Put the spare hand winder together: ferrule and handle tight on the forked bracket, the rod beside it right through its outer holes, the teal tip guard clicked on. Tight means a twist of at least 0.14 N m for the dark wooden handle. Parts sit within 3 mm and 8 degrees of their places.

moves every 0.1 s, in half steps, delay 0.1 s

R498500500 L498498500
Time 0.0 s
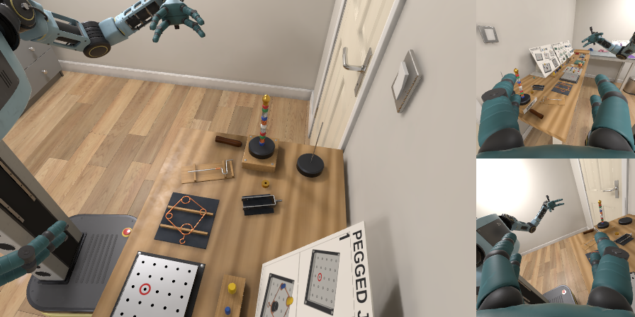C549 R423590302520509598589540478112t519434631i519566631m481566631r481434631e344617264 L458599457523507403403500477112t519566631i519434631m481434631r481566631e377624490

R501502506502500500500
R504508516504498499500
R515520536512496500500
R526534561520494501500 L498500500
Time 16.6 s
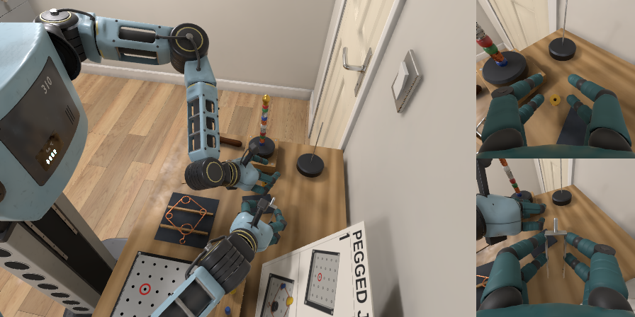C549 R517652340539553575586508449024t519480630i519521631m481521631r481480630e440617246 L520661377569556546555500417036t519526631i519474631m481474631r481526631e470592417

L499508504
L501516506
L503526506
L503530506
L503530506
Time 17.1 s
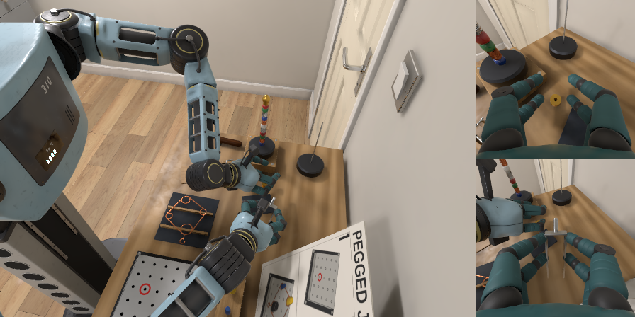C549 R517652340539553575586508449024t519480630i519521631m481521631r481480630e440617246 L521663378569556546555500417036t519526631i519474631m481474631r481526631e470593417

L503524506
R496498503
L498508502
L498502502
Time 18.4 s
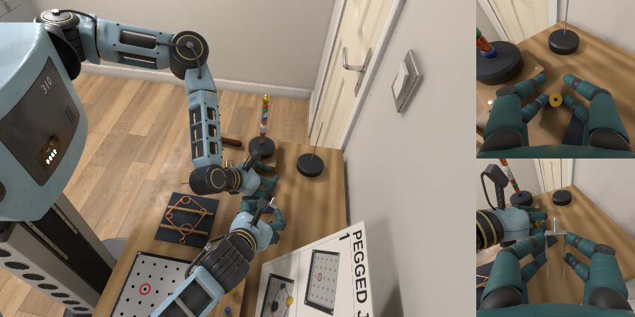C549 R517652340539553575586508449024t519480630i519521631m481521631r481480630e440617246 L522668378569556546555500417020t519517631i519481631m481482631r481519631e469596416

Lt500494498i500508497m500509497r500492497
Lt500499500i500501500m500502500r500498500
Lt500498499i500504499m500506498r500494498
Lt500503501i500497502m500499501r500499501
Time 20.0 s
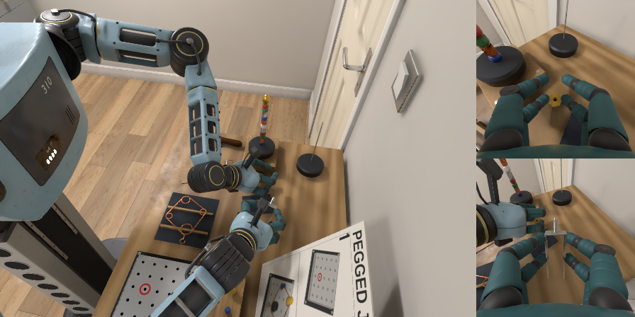C549 R517652340539553575586508449024t519480630i519521631m481520631r481480630e440617246 L521663378569556545555500416017t519516631i519483631m481482631r481517631e469593417

hold
Lm500503499
L498496500
hold
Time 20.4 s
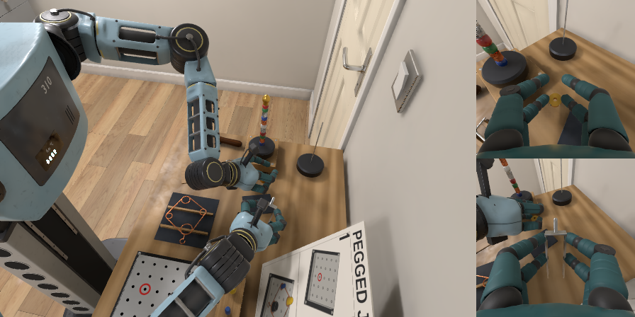C549 R517652340539553575586508449024t519480630i519521631m481520631r481480630e440617246 L520661377569556546555500416017t519516631i519483631m481482631r481517631e470592418

hold
Lm500503500
L496492501
L494482499
L503462492496504501500r500498499
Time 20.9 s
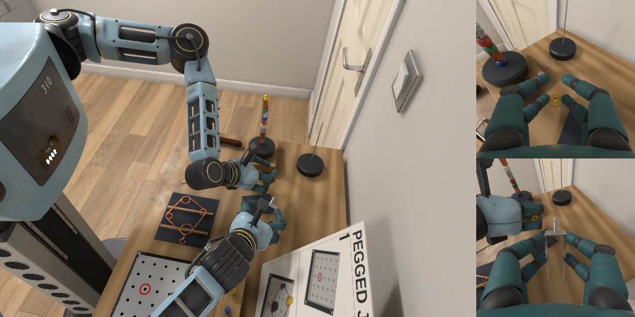C549 R517652340539553575586508449024t519480630i519521631m481520631r481480630e440617246 L520661377569556546555500416017t519516631i519483631m481483631r481517631e470592418

L521442479490510503500m500503499
L546422466479520509500
L568410451470530514500
L571404440460538517500
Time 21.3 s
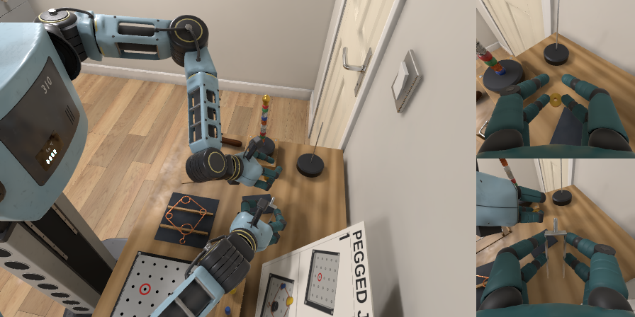C549 R517652340539553575586508449024t519480630i519520631m481520631r481480630e440617246 L525651373570561537549496413017t519516631i519483631m481483631r481517631e470585422

L558404434452544518500
L527412430448548521500r500497499
L491424429446552521500
L467450434452546516500
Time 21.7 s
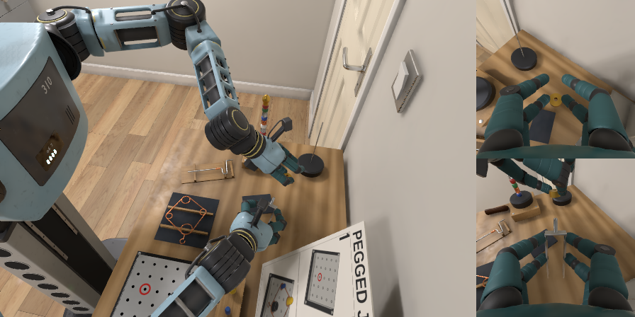C549 R517652340539553575586508449024t519480630i519520631m481520631r481480630e440617246 L533638362567574507532480407017t519516631i519483631m481483631r481517631e469580428

L460486445465532513500
L466516460479518509500
L476528473
L486524484r500497499
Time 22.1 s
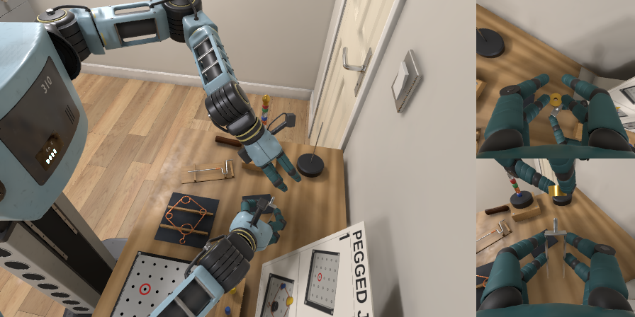C549 R517652340539553575586508449024t519480630i519520631m481520631r481480630e440617246 L528634352559578478515462409017t519516631i519483631m481483631r481517631e466581434

L491514491498502500500
hold
hold
Lr500496500
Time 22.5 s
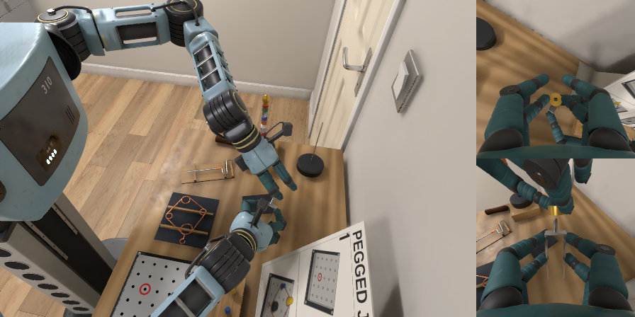C549 R517652340539553575586508449024t519480630i519520631m481520631r481480630e440617246 L526637349558578475514461409017t519516631i519483631m481483631r481517631e467582434

hold
hold
L496500503
L496500503500502502500r500497499
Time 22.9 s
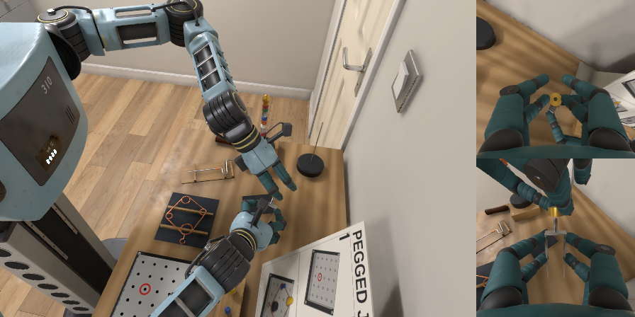C549 R517652340539553575586508449024t519480630i519520631m481520631r481480630e440617246 L526637349557578475514461409017t519516631i519483631m481483631r481517632e467583434

Lm500503498r500497498
L496500503
hold
Lm500503499
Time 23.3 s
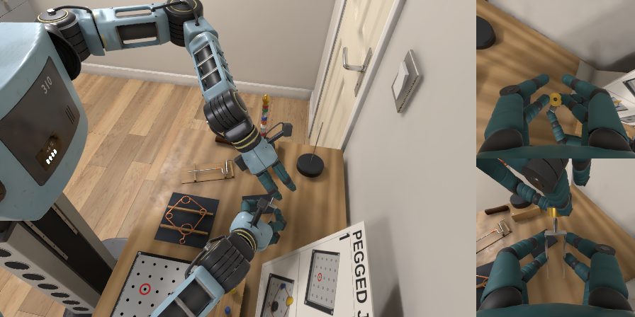C549 R517652340539553575586508449024t519480630i519520631m481520631r481480630e440617246 L526637350557578475513461409017t519516631i519483631m481483631r481517631e467583434

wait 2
L496502499498498500500
L496504497
L493510495m500503500
L491514493
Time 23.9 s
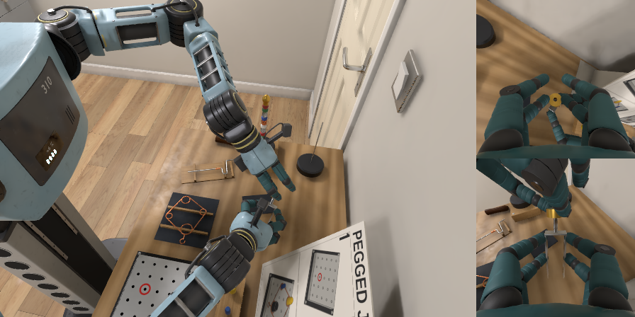C549 R517652340539553575586508449024t519480630i519520631m481520631r481480630e440617246 L525638349557578474514460409017t519516631i519483631m481483631r481517631e467583434

L489520491m500504500
L489520489r500497500
L491516491
hold
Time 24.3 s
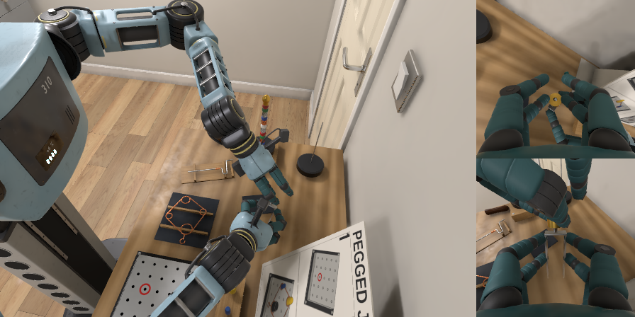C549 R517652340539553575586508449024t519480630i519520631m481520631r481480630e440617246 L524641348557578474514460409017t519516631i519483631m481483632r481517631e467585433

L496504501
hold
Lr500497499
hold
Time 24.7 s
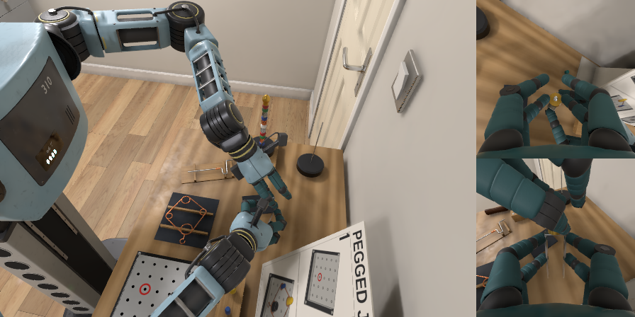C549 R517652340539553575586508449024t519480630i519520631m481520631r481480630e440617246 L524642347557578474514460409017t519516631i519483631m481483632r481517632e467585432

L498498500m500504499
Lm500504498
Lt500508501i500492500m500495499r500506499
Lt500508500m500493498r500507498
Lm500492499r500508499
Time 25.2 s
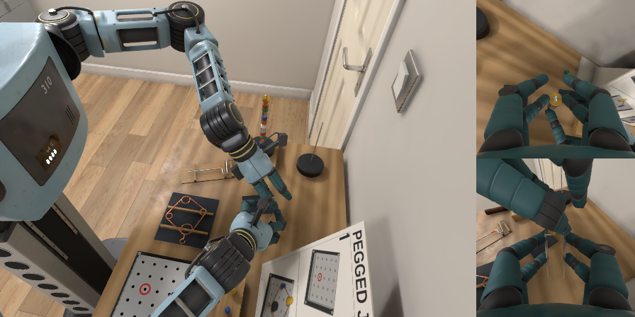C549 R517652340539553575586508449024t519480630i519520631m481520631r481480630e440617246 L524642347557578474514460409024t519520631i519480631m481482631r481519631e467585432

Lm500495500r500504500
hold
Lm500499501
L497492504
L493478511
R498496502502500500500 L485458526500502500500
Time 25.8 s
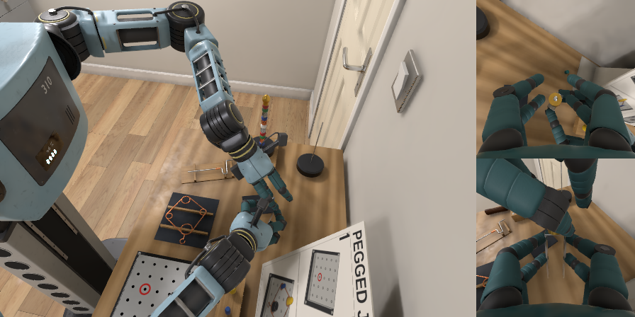C549 R517652340539553575586508449024t519480630i519520631m481520631r481480630e440617246 L524642347557578474514460409033t519524631i519475631m481475631r481525631e467585432

R497492504504500501500e500502502 L470438546502504502500e480462549
R495486511506500503500e501508506 L447442574507506505500e465458571
R494476517513500504500e501508506 L423462601511510511500e448464592
R491468521517502506500 L403486620516514514500
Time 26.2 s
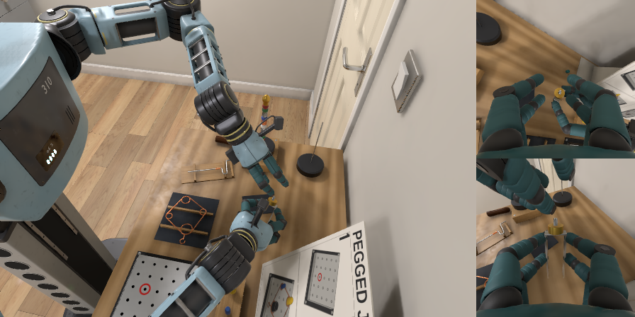C549 R517651340539552576586510449024t519480630i519520631m481520631r481480630e440617246 L520634354556579474513461409033t519524631i519475631m481475631r481525631e464580440

R491464525519502506500 L394500629520516515500
R489458524521500507500 L394510631522518517500
R486454520523500507500 L399518634523520519500
R479446513527500509500 L407526637525524523500
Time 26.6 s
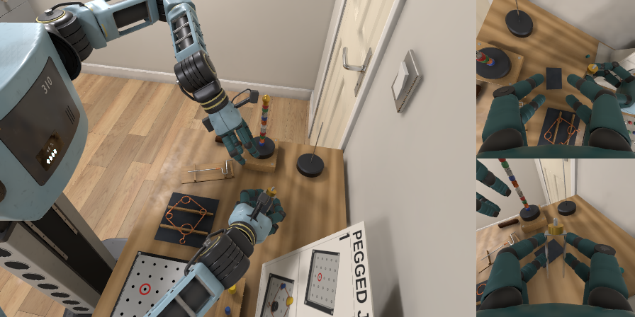C549 R516645345537544581585520450024t519480630i519520631m481520631r481480630e440618246 L502633378547586479506473404033t519524631i519475631m481475631r481525631e446577462

R474438505532500510500 L418534640528528527500
R463426493536498513500 L438550639530534532500
R453412478541496517500 L469570635531538536500e441508528
R445406465541494517500 L502590619529540539500
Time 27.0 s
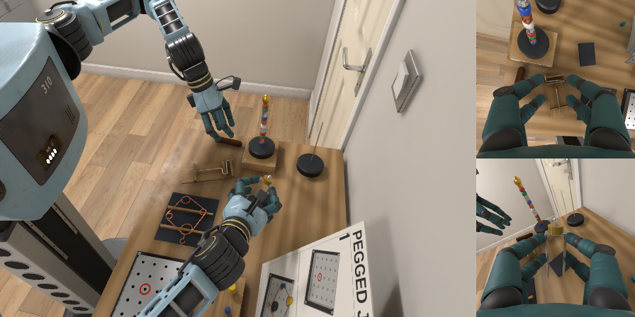C549 R512636346535533587583531454024t519480630i519520631m481520631r481480630e437618244 L490638398534593485495486401033t519524631i519475631m481475631r481525631e432579472

R444408455538492515500 L533604595527540537500
R454426460530494512500 L539604564522532529500
R471456476519496508500 L527592535
L510566515
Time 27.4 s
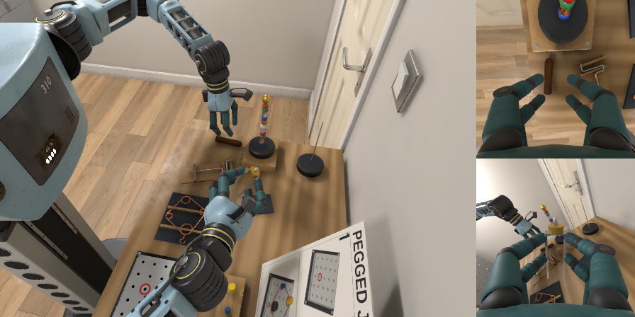C549 R503620340531517594581547465024t519480630i519520631m481520630r481480630e428617238 L493654416512599495474498403033t519524631i519475631m481475631r481525631e434581471

R494492497 L501538506
L498516502
hold
L498500498500500500500
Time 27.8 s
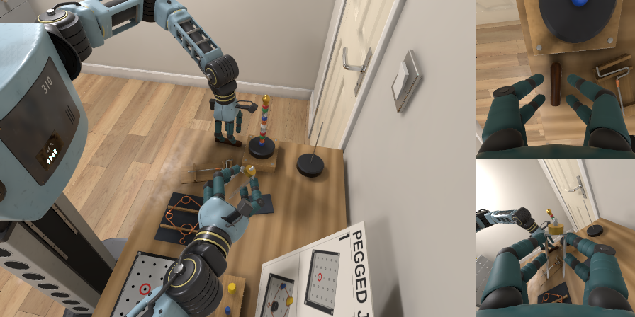C549 R501618339530513595580550468024t519480630i519520631m481520630r481480630e426617237 L494663418509600497471500404033t519524631i519475631m481475631r481525631e437583469

R498500500
hold
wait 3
R498498498 L500500498
hold
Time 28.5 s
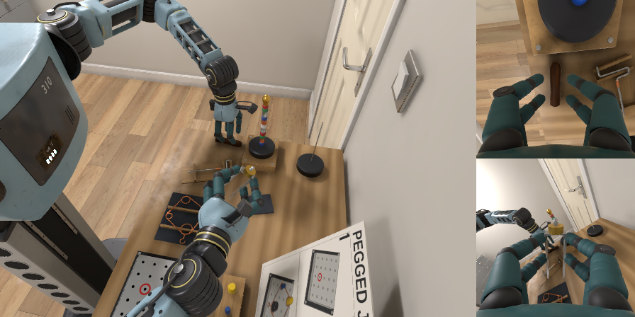C549 R501618339530513595580550468024t519480630i519520631m481520630r481480630e426617237 L494663418508600497471500404033t519524631i519475631m481475631r481525631e437583469

hold
hold
L498508500
L500518500500502500500
L500528500
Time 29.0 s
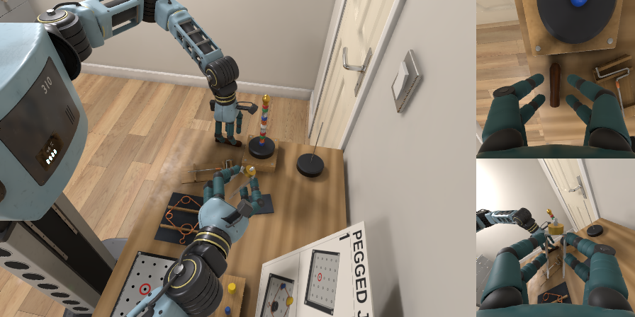C549 R501618338530513595580550468024t519480630i519520631m481520630r481480630e426617237 L495664417508600497471500404033t519524631i519475631m481475631r481525631e437584469

L500532500
L498530500
L498524498
L498516500
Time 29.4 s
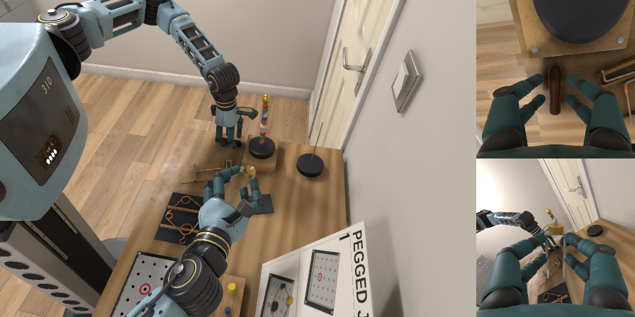C549 R501618338530513595580550468024t519480630i519520631m481520630r481480630e426617237 L495669417508600497470500404033t519524631i519475631m481475631r481525631e439586468

hold
hold
R498500498
hold
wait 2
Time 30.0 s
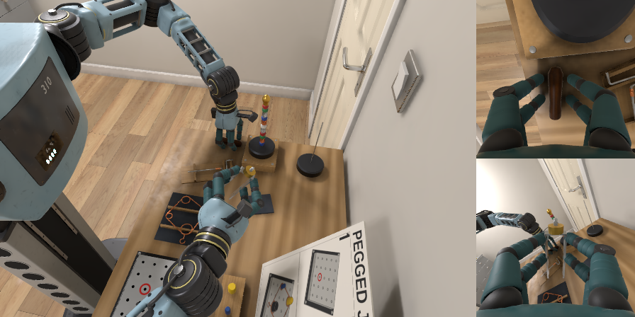C549 R501618338530513595580550468024t519480630i519520631m481520630r481480630e426617237 L495671418508600498470500404033t519524631i519475631m481476631r481525631e439586468

R498498500 Lt500489500i500511500m500511500r500489500
L496502501t500493499i500511497m500511498r500490498
Lt500483494i500527489m500527489r500475490
Lt500475487i500538477m500538477r500463478
Lt500472485i500539474m500538475r500462475
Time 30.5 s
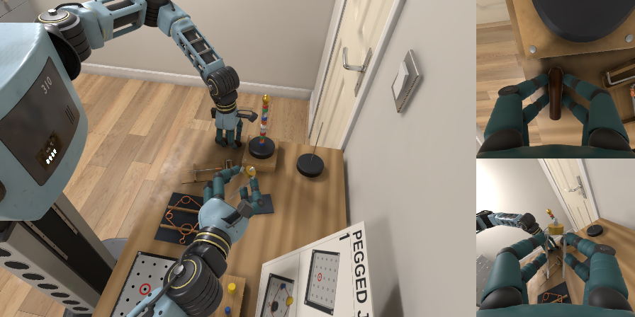C549 R501618338530513595580550468024t519480630i519520631m481520630r481480630e426617237 L495671418508600497470500404017t519517630i519484630m481485630r481516629e439586468

Li500538475m500537476r500463476
Lt500474486
L498498500
Rt500525490i500458472m500458472 L498494500
L498486500
L498476500
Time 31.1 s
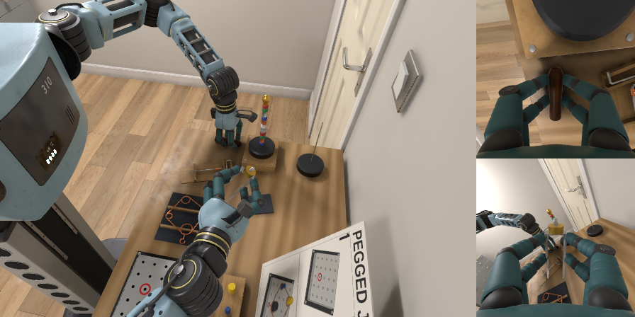C549 R501618338530513595580550468024t519480630i519520630m481520630r481480630e426617237 L495671418508600497470500404014t519515629i519485629m481486629r481514629e439586468

L498466500
L498466498
L498470498
L500480498
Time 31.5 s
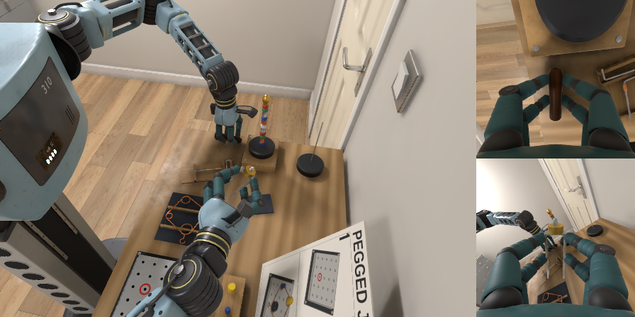C549 R501618338530513595580550468024t519480630i519520630m481520630r481480630e426617237 L495666418508600497470500404014t519515629i519485629m481486629r481514629e438585469

hold
hold
hold
L498484500
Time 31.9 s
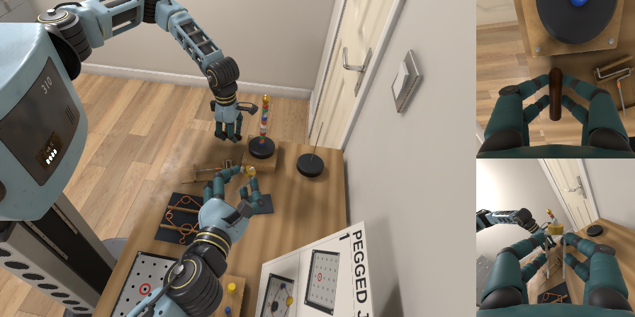C549 R501618338530513595580550468024t519480630i519520630m481520630r481480630e426617237 L495664417508600497470500404014t519515629i519485629m481486629r481514629e437584469

L498464502500498498500
L501426506499498490500
L504392512497496480500e453468522
L507362519498494470500
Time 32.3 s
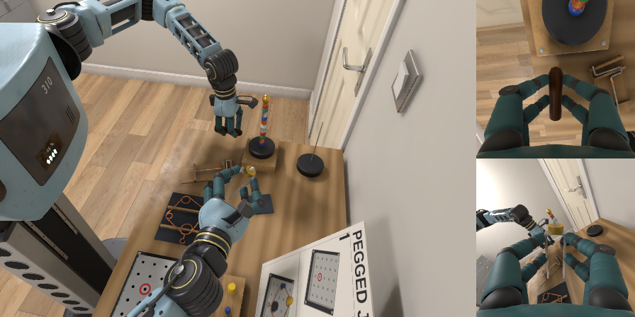C549 R502618338530513595580550468024t519479630i519520630m481520630r481480630e426617237 L495656418511599497471500404014t519515629i519485629m481486629r481514629e436583470

L509346523497492464500
L513338510495492460500
L517338494494490456500
L523344463494490454500
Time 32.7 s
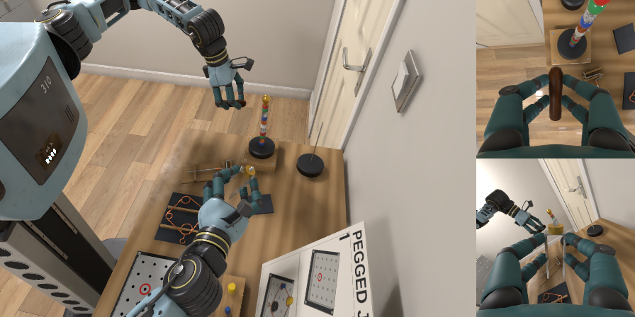C549 R501618338530513595580550468024t519479630i519520630m481520630r481480630e426617237 L498631421532595495476503403014t519515629i519485629m481486629r481514629e425578475

L528354434494490452500
L529372401494492452500
L532390379492492453500e572452466
L532412361490494455500e594446445
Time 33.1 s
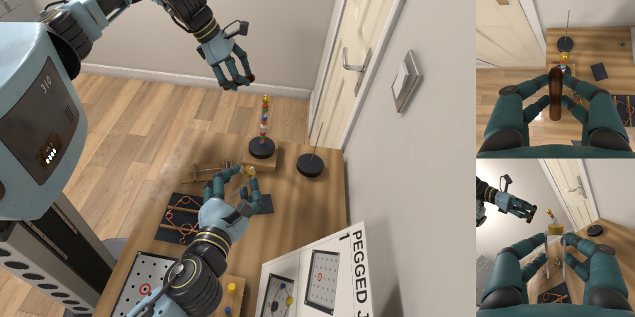C549 R501618339530513595580550468024t519479630i519520630m481520630r481480630e426617237 L503607410556582494483505402014t519515629i519485629m481486629r481514629e425574474

L532428348491494459500e609442425
L531446341491496461500e615446408
L531460335491496465500e617452390
L530472331492498467500e610460373
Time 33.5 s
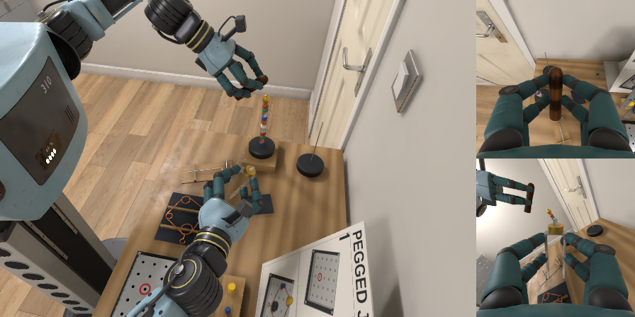C549 R501618338530513595580550468024t519479630i519520630m481520630r481480630e426617237 L509595385574567494488504401014t519515629i519485629m481486629r481514629e442565463

L528480329492498469500
L528484329492498469500
L525488335492498471500
L516498359493500475500
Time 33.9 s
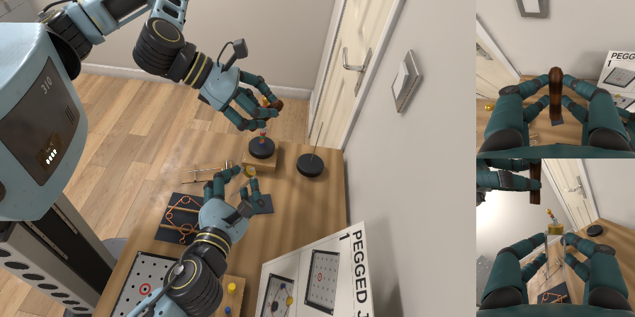C549 R502618338530513595580550468024t519479630i519520630m481520630r481480630e426617237 L515591357584553493490502400014t519515629i519485629m481486629r481514629e460558440

L502512391495500480500
L489522435496500486500
L482528472
L483522494
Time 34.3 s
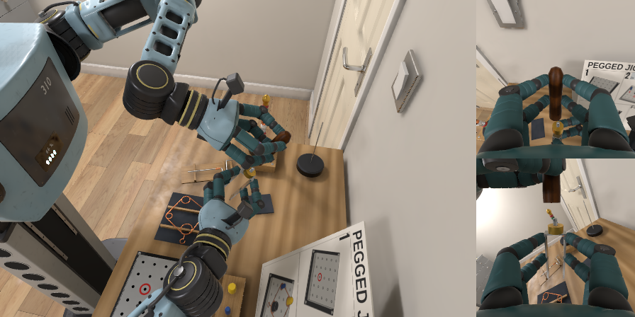C549 R501618338530513595580550468024t519479630i519520630m481520630r481480630e426617237 L515593339589544493492501400014t519515629i519485629m481486629r481514629e466559420

hold
hold
L496502501500502500500
hold
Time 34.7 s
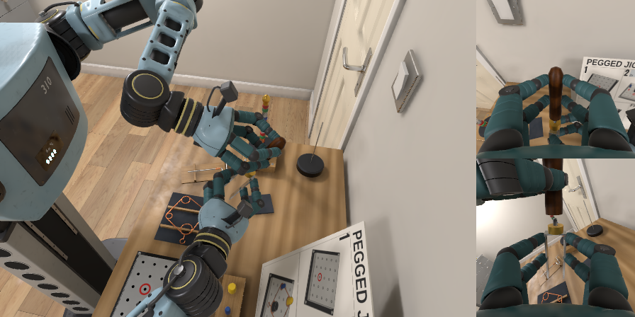C549 R501618338530513595580550468024t519479630i519520630m481520630r481480630e426617237 L514595339590543492491500400014t519515629i519485629m481486629r481514629e467560419

L498500502
hold
hold
hold
hold
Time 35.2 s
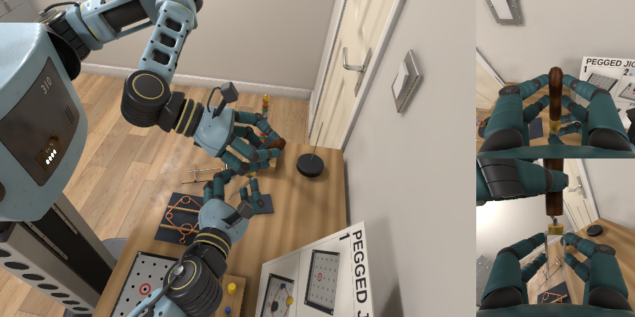C549 R501618338530513595580550468024t519479630i519520630m481520630r481480630e426617237 L514596339590543491490500400014t519515629i519485629m481486629r481514629e467560419

L497498504m500536477r500463475
hold
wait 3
L496502503
L494506503498498500500
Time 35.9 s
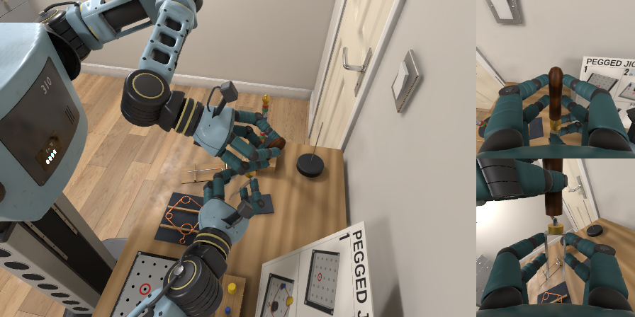C549 R501618338530513595580550468024t519479630i519520630m481520630r481480630e426617237 L514596339590543491490500400014t519515629i519485629m481485629r481514629e467560419

L492510503
L492512503
L492510503498504500500
L492508503496510501500
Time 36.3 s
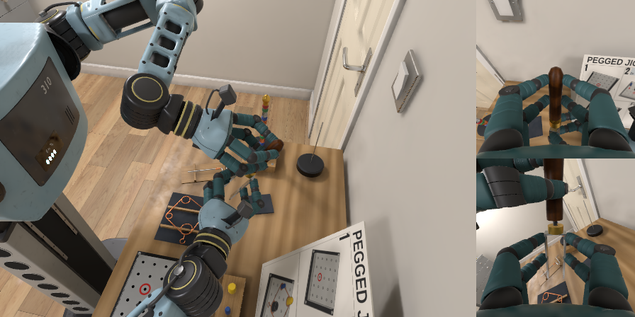C549 R501618338530513595580550468024t519479630i519520630m481520630r481480630e426617237 L513597339590544492491499400014t519515629i519485629m481485629r481514629e467561419

L495504507486524502500
L497502508478538503500
L499500510470548504500e474528608
L499500510468552502500
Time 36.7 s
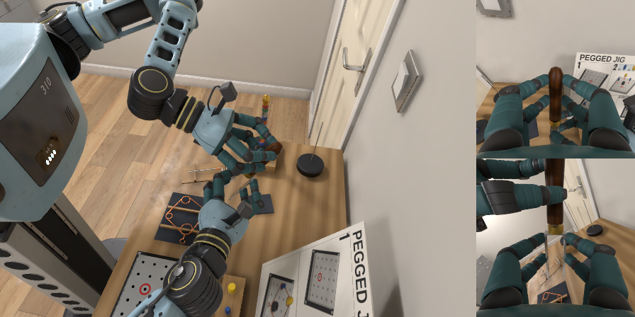C549 R501618338530513595580550468024t518479630i519520630m481520630r481480630e426617237 L513598339587543475477491403014t519515629i519485629m481486629r481514629e466563426

L497500510470548502500
L497500508476542501500
L497500504484528500500
hold
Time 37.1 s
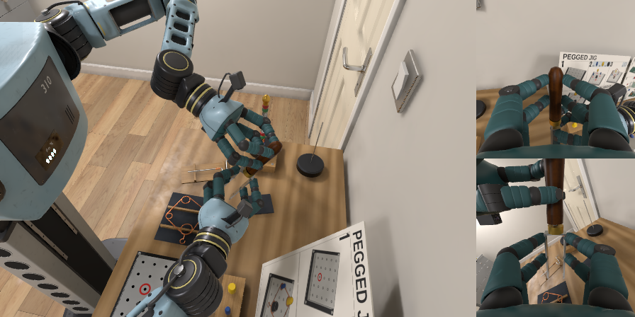C549 R501618338530513595580550468024t518479630i519520630m481520630r481480630e426617237 L513598340576539447453476415014t519515629i519485629m481486629r481514629e461568443

hold
hold
hold
hold
Lt500486494i500521490m500520491r500479490
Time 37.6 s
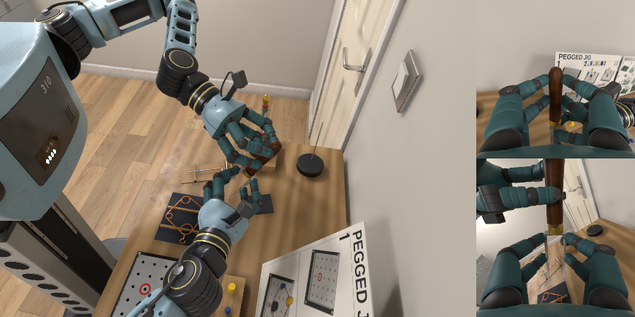C549 R501618338530513595580550468024t518479630i519520630m481520630r481480630e426617237 L513598340574537443450474418015t519515629i519485629m481485629r481514629e460570446

Lt500500501i500500501m500499500r500499500
Lt500502500i500498500m500498500r500502500
Lt500504500i500496500m500496500r500504500
L498500502t500504499i500497499
Lr500503500
Lt500503500i500497500m500496500r500504500
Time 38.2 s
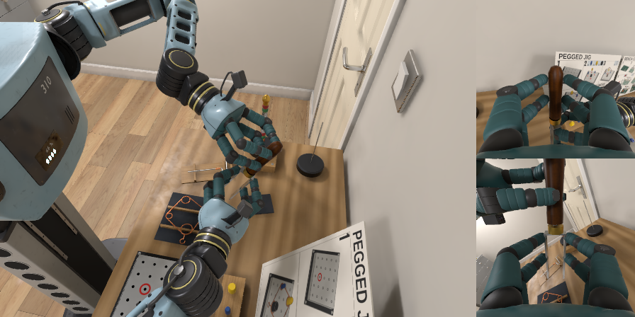C549 R501618338530513595580550468024t518479630i519520630m481520630r481480630e426617237 L513599340574537443450474418024t519520629i519480630m481481630r481518629e460570446

Lt500503501i500497501m500496501r500504501
R498498498495498495500 L493496505501502504500i500497501m500496501r500504501
R501498494486494484500 L485492510499504510500t500502501i500497501m500497501r500503501
R504498487472488469500 L476486517500506518500
